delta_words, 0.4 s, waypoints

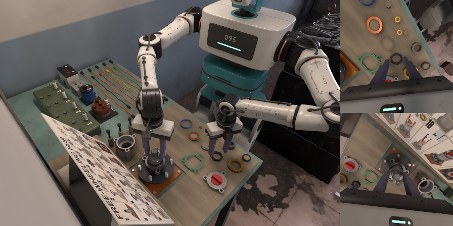R -50 672 502, 0 100 0, -96 0 28, 47. L 208 755 578, 0 100 0, 96 0 29, 54. Base. Camera 1602, 1 68 73, 100 -1 0

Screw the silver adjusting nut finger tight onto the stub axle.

R down 11 close 8 L right 0
